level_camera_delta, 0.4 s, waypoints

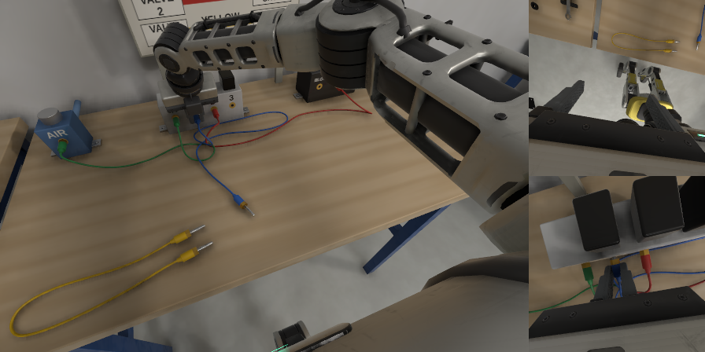R -171 375 489, -12 93 34, 94 -1 34, 14. L -315 80 -21, 0 100 0, 94 0 34, 110. Base. Head -20 52. Camera 432, 0 78 62, 100 0 0

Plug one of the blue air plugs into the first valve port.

R500500506502500501486 L498500502500500500500 B500500500 E497500
